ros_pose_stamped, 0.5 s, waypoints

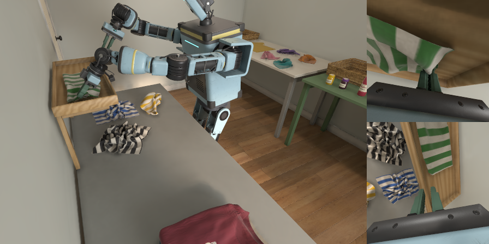R 559 -169 1275, 57 0 -82, 82 1 57, 16. L 744 148 1165, 66 -5 -75, 3 100 -4, 3. Base. Camera 715 1145 1611, -36 -75 -56, -90 44 0
right_pose: {position: {x: 0.5591, y: -0.1688, z: 1.2748}, orientation: {x: 0.671, y: 0.678, z: 0.210, w: 0.213}}
right_gripper: {position: 0.0156}
left_pose: {position: {x: 0.7441, y: 0.1481, z: 1.1654}, orientation: {x: 0.009, y: 0.935, z: -0.024, w: 0.355}}
left_gripper: {position: 0.0029}
base: {forward: 0.0000, left: 0.0000, turn_left: 0.000}

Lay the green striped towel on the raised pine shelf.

right_pose: {position: {x: 0.5591, y: -0.1687, z: 1.2753}, orientation: {x: 0.671, y: 0.678, z: 0.210, w: 0.213}}
left_pose: {position: {x: 0.7449, y: 0.1613, z: 1.1832}, orientation: {x: 0.009, y: 0.935, z: -0.024, w: 0.354}}
left_gripper: {position: 0.0000}
base: {forward: 0.0001, left: 0.0000, turn_left: 0.000}
